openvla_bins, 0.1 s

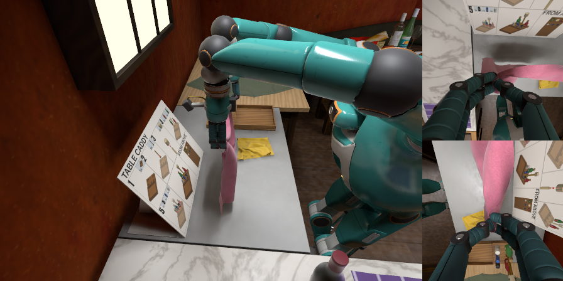R 48 -115 805, 5 80 60, -99 -3 12, 0, tips 0 -3 146, 12 4 146, -12 5 148. L 22 7 643, 5 79 61, 12 -61 78, 0, tips 0 9 144, 12 -3 146, -12 -2 146. Base. Camera 711, -4 -79 -61

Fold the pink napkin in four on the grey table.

129 127 129 128 128 128 0 128 128 128 128 128 128 128 128 128 127 129 127 128 128 128 0 128 128 128 128 128 128 128 128 128 128 128 128
